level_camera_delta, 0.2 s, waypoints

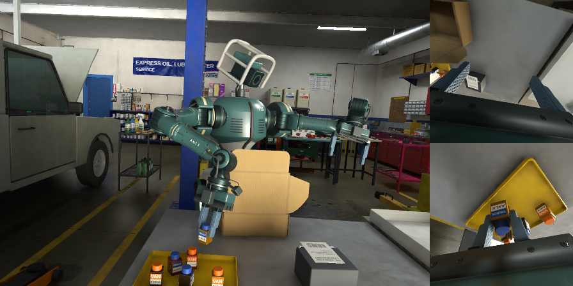R -7 348 788, -21 95 -24, 79 2 -61, 30. L 507 156 1073, -24 94 -24, 97 23 -6, 110. Base. Camera 1243, 1 12 99, 100 -5 0

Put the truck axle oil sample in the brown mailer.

R479453523506492500494 L500499500 B500500500
